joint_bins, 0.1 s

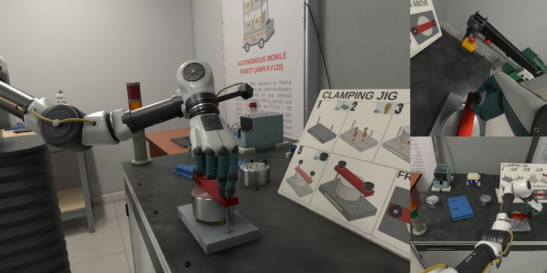R joints 49 38 52 -11 -95 73, 465 -670 91, 1 0 -100, -22 -98 0, 12, tips 18 29 124, 15 66 125, 7 45 63, -10 43 56, -22 42 51. Torso joints 362. Base. Camera 221 -1089 282, 44 88 -19, 89 -46 -6

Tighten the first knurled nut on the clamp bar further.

131 127 123 125 127 132 0 128 128 128 128 128 128 128 128 128 128 128 128 128 128 128 128 128 128 128
